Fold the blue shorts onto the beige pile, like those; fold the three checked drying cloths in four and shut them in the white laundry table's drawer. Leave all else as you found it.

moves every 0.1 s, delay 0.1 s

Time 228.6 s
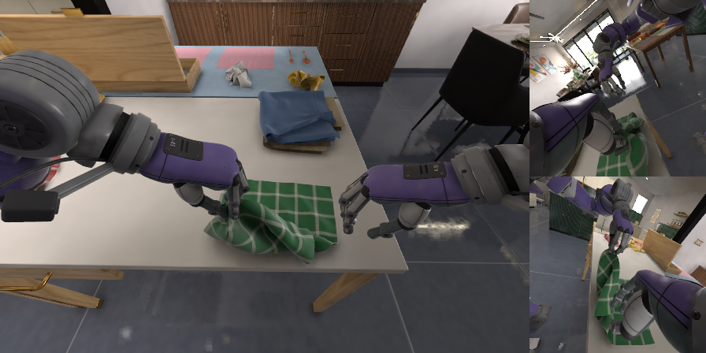C549 R537573288483598488414491550020t512529623i524565627m504564625r488564622e624530237 L485565293516599501403516483000t516461624i522446627m502451625r488453622e388548268 E500550

R510497505496514503500t501496501i498504500m500504500r500504500 L500483507503499498500
R509498505496514504500i499503500m500503500r500503500 L500483507503499497500
R509498506495514505500t501496500i499503500m500504500r500504500 L500484507502499497500
R508498506495513505500 L499484507502500498500
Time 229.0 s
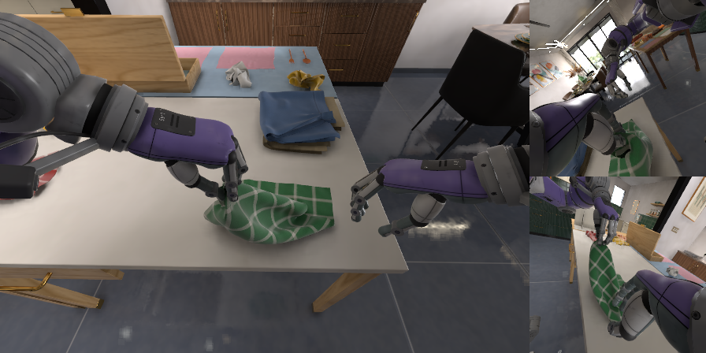C550 R541572291476596487427491567028t514525624i522568626m504568625r488568622e625525230 L485558296519598506403520483000t516461624i522446627m502451625r488453622e388546269 E500550

R508498506495513506500t501497501i499503500m500503500r500504500 L500485506502500498500
R508499505495513507500m500502500 L500485505502500497500
R507499505495512508500t501497501i500503500m500503500r500503500 L500485505502499497500
R506499504495511508500t501498500 L499486504502500498500
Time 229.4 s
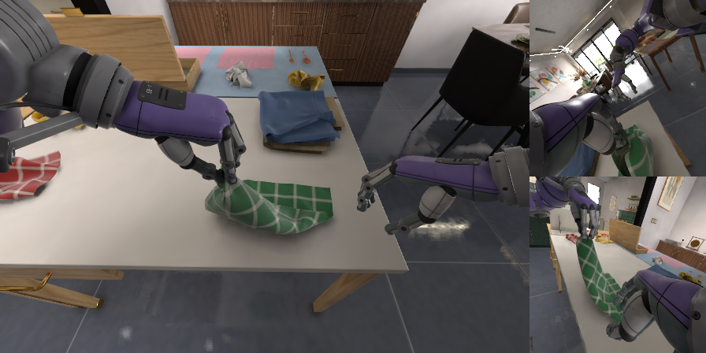C550 R544571293465593486442490581035t514522625i521571626m504572625r488573622e625522225 L485552299523597509404524483000t516461624i522446627m502451625r488453622e388544270 E500550

R506499504495511508500 L500487504502500498500
R505500504495512509500i500501500 L500487504501500498500
R505500504495511510500t500497500i500503500m500503500r500503500 L500487503501500498500
R504500504496510510500 L500487503501500498500
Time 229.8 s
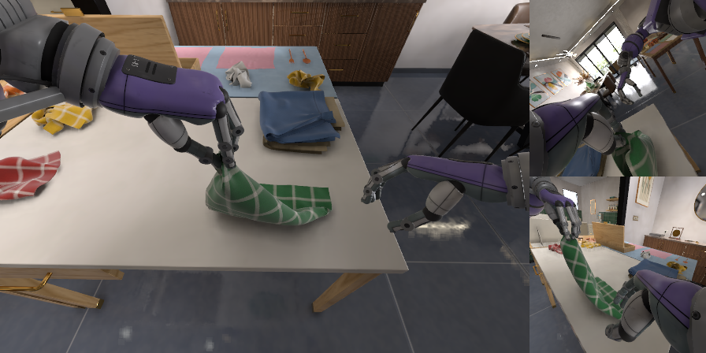C550 R546571295452586486457491590039t515520625i521573626m504574625r488574622e624519222 L484546300525596511405527484000t516461624i522446627m502451625r488453622e388543271 E500550

R503500504497509509500 L500489502501499498500
R502501503497508508500i500501500 L500491502500499498500
R501501501498506506500t500498500i500502500m500501500r500501500 L499493501500500498500
R501501501498504504500 L500495501
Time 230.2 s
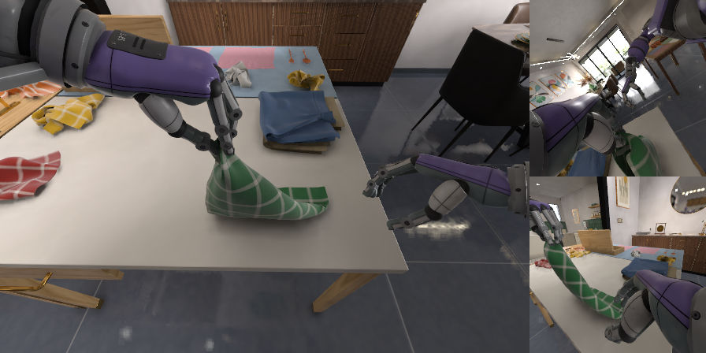C550 R547570296439579489470491595044t515517625i521576626m504577626r488577622e624518219 L485542301528595512406530483000t516461624i522446627m502451625r488453622e389541272 E500550

R500500501499502502500r500501500
hold
hold
hold
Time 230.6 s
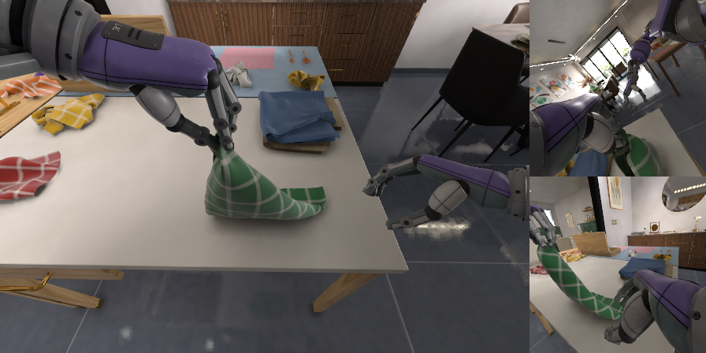C550 R547570297436576490474491596047t515516625i521578626m504577626r488578622e624517219 L485540302529595512406531484000t516461624i522446627m502451625r488453622e389541272 E500550

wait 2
L499501500
R500501501501499499500 L499504498500500501500
R499501504501497497500 L498509497499500501500
R498502507501495496500 L497515495498500502500
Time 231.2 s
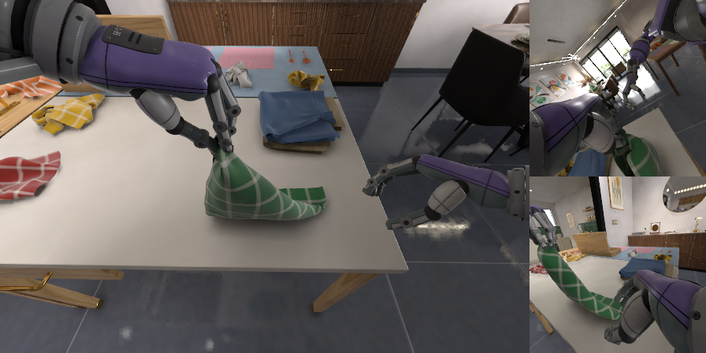C549 R547571297437577490473491596047t515516625i521578626m504577626r488578622e624518219 L484541301528595512406530484000t516461624i522446627m502451625r488453622e389541272 E500550

R497503509501494495500 L495521494497501503500
R497504511502492493500 L494527492497501504500
R496504513502491492500 L493530492497501504500e491504485
R496504514503490493500 L492531492497501504500
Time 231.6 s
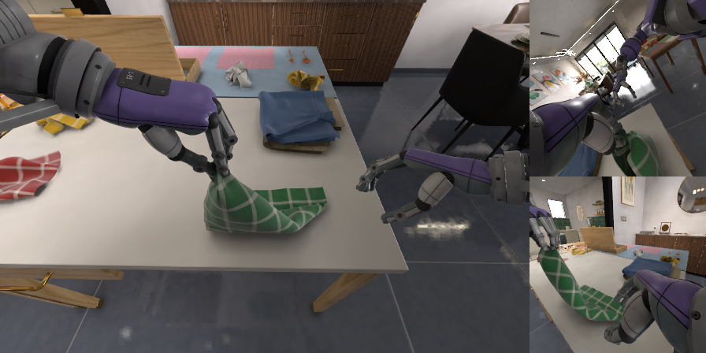C550 R546572301444582485463492593047t515516625i521578626m504577626r488578622e625522225 L482551298524597508405525483000t516461624i522446627m502451625r488453622e387544268 E500550

R496504515503490493500t500499500i500501500m500501500r500501500 L491532493497501504500
R496505514503490492500 L491532493497500504500
R496505514504490492500 L491532494498500504500
R496505514504489493500r500501500 L491532495499500503500
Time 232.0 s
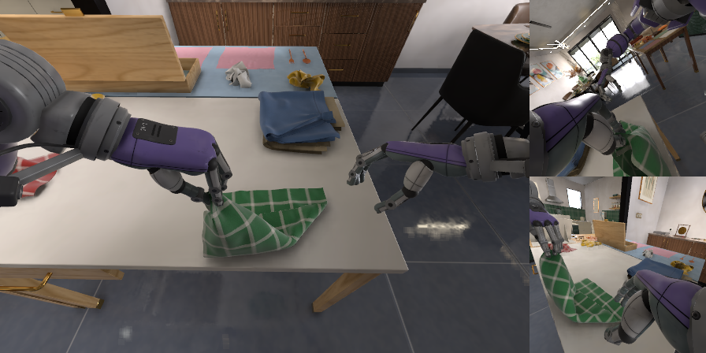C550 R545574307456588481449493586048t515515625i521579626m504578626r488579622e624529235 L478564295519598504403519483000t516460624i522446627m502451625r488453622e383546262 E500550

R496504514504490494500 L491532496499500503500
R496504513504490494500 L490532496499500503500
R497505513504490494500 L489531496500500504500
R496505513505490494500e494508519 L489532497500500503500
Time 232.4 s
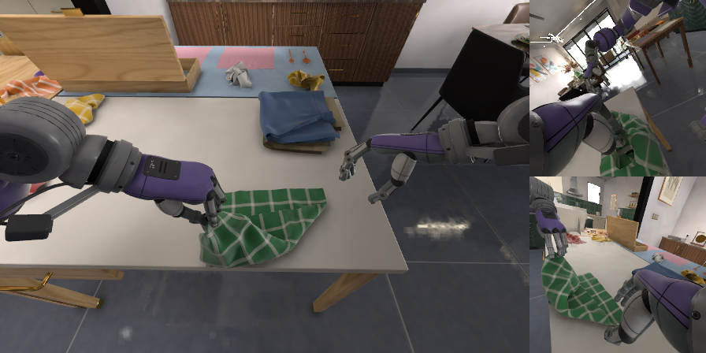C549 R544577313468593481435493575049t515515625i521579626m504578626r488579622e622537247 L473579293514599503402514483000t516460624i522446627m502451625r488453622e380548254 E500550

R496505513505491495500e493506519 L489532497499500503500
R497505513505490495500 L489531497499500503500
R496505514505489494500 L488531498500500503500
R495505514505489494500 L489526498500500502500
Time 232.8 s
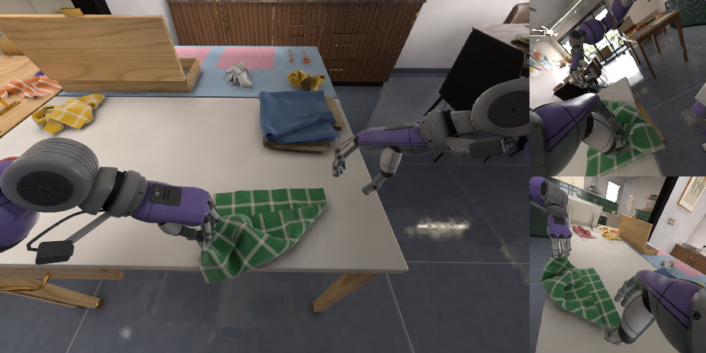C550 R543579318477596483425493566049t515515625i521579626m504578626r488579622e619539253 L469591292510599502402511483000t516460624i522446627m502451625r488453622e379549250 E500550

R495505514506488495500 L491521499500500502500t504464481i497527487m503511494
R495505511505488495500 L494512500t503472487i498521491m503507496r500498500
R495504508505490496500 L497506500t501487496i499509496m501501498r500495500
R496503505504493497500 Lt499504500i500495499m498491499r500491500
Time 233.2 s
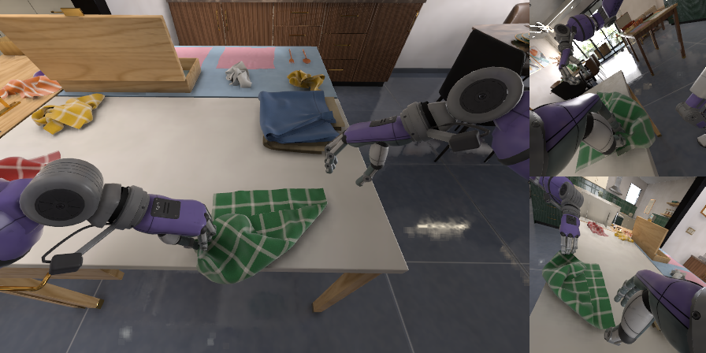C550 R541581323487598487415495552049t515515625i521579626m504578626r488579622e615543260 L466598292508600502402508483000t516461624i520446627m505450626r488452622e378549247 E500550

R497501504503495498500 Lt499500500i501500498m499496499r500494500
R498501503502495498500 L500501500t499507501i500494499m500491500r500492500
R498501503502496498500 Lt500504501i500497500m500497501r500496500
R497502503502496499500 L499501500t500508500i500492500m500492500r500491500
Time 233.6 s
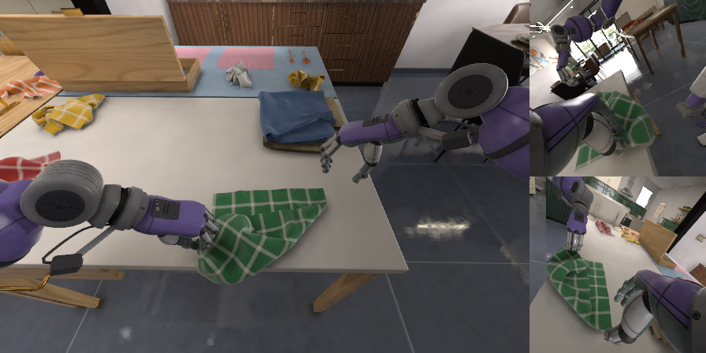C549 R540582325490599491411496545049t515515625i521579626m504578626r488579622e613544264 L466599292508600502402508483006t515464624i521442625m504442625r488443622e378549246 E500550

R498502503501496499500 Lt500502500i500498500m500499500r500497500
R499502502501496499500 Lt500507500i500494500m500494500r500493500
R499502503502496499500 L499500500t500502500i500498500m500498500r500498500
R499503504503495499500 L498499501t500507500i500493500m500493500r500493500
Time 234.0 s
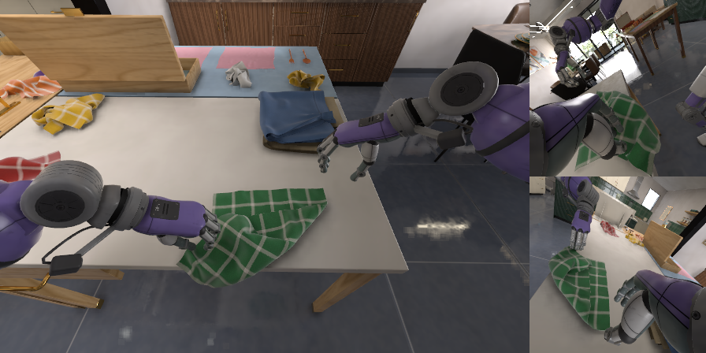C550 R539582326492599492408496540049t515515625i521579626m504578626r488579622e612545266 L466599292508600502402508483018t515469625i521437625m504437625r488436622e378549246 E500550

R499503504503495499500 L498497502t500501500i500499500m500499500r500499500
R500503504502495499500 L497494504t500507500i500494500m500494500r500494500
R500504504502495499500 L497491505t500502500i500498500m500499500r500498500
R500504504503495499500 L496488508500500501500t500507500i500493500m500493500r500493500
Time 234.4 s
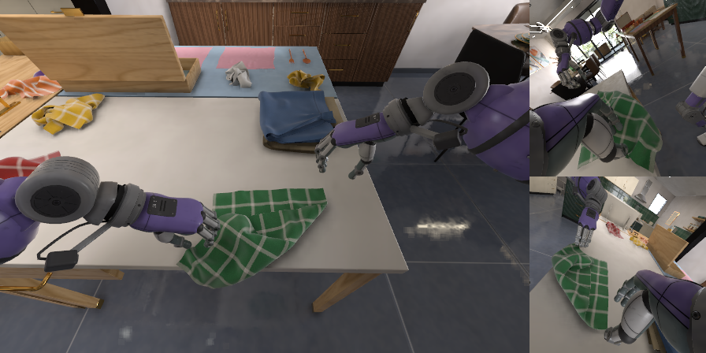C550 R539584328494600496405496532049t515515625i521579626m504578626r488579622e610546268 L464597293508600502402508483029t515475624i521431625m504431625r488431622e378548246 E500550

R500504503503496499500 L496487510t500501500i500499500m500498500r500499500
R500504504503496499500 L496486512t500507500i500494500m500493500r500494500
R500505505502495499500 L496486515500500501500t500502500i500499500m500499500r500499500
R500507506502495499500 L496486521499500502500t500507500i500493500m500494500r500493500
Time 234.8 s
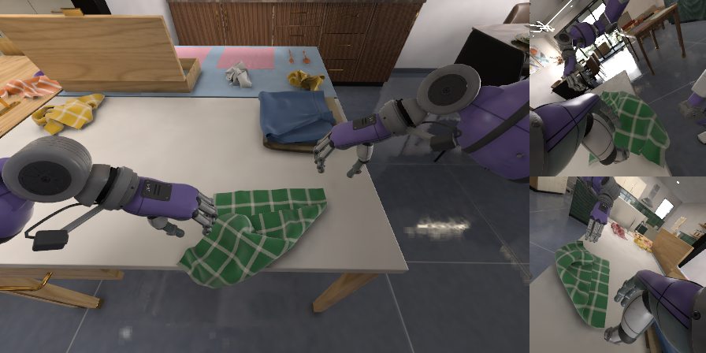C549 R539585330496600499404496527049t515515625i521579626m504578626r488579622e610547268 L463592297507600502402507483037t515479625i521427625m504426625r488427622e378548248 E500550

R499508507502495500500 L497488526499500502500m500495500e508502520
R499508507501495500500 L501493531500500502500e512506524
R500507507501496500500 L504497533
R500505505500498500500 L505500530500500501500
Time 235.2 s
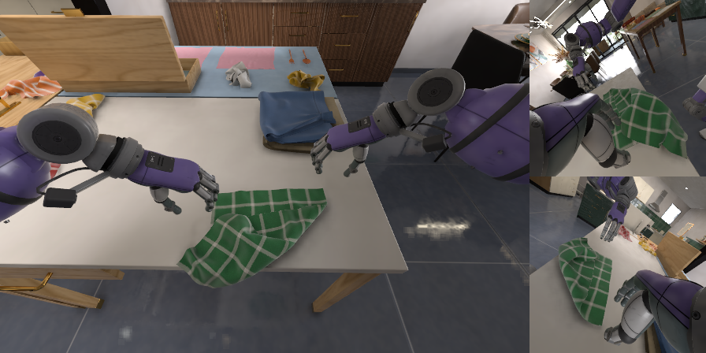C549 R539589333496600501402496519049t515515625i521579626m504578626r488579622e608548271 L462588308504600501402505483048t514484624i521422625m504421625r488421622e381549256 E500550

R500504504500499500500 L505500525
R500502503 L504500519
R500502502 L503500513
L501500507
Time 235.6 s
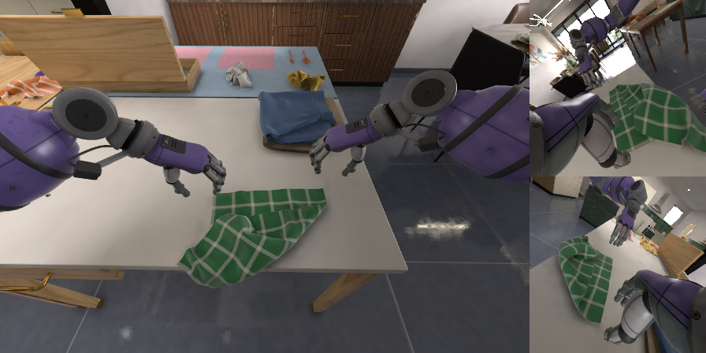C550 R539590334496600501402496518049t515515625i521579626m504578626r488579622e606549272 L464588318504600500402504483048t514485624i521421625m504421625r488421622e387553264 E500550

R500500500 L500500502500500501500
hold
hold
R499502500500499500500 L502502501
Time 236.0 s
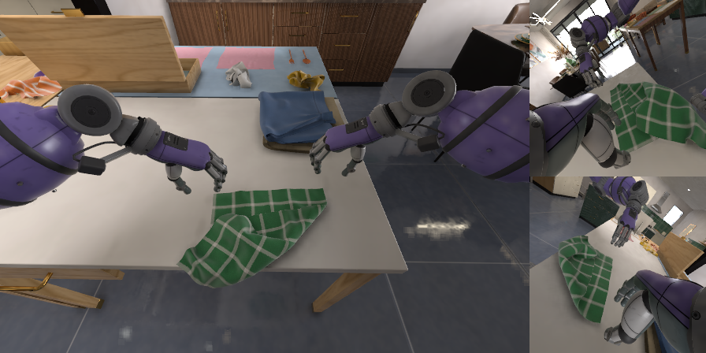C549 R539590334496600501402496518049t515515625i521579626m504578626r488579622e606549272 L464588319503600500402503483048t514485624i521421625m504421625r488421622e388554266 E500550

R497504499500498500500 L503504503
R494506498500496500500 L506507504500501500500
R492507498500495500500 L508510505500502500500
R491510497500495500500 L509512506500503500500
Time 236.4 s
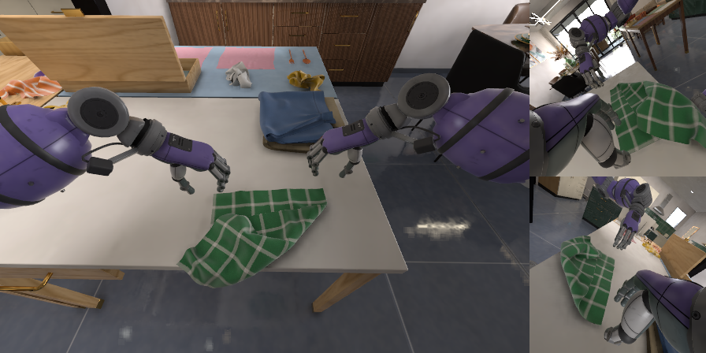C549 R537592334496600501401496514049t515515625i521579626m504578626r488579622e605550273 L466590320503600500401503484048t514485624i521421625m504421625r488421622e390555267 E500550

R490511497500495500500 L510513507500503500500
R489512497500494500500 L511514508500503500500
R489511497500494500500 L511514508500503500500
R488512497500494500500 L511514508501503500500
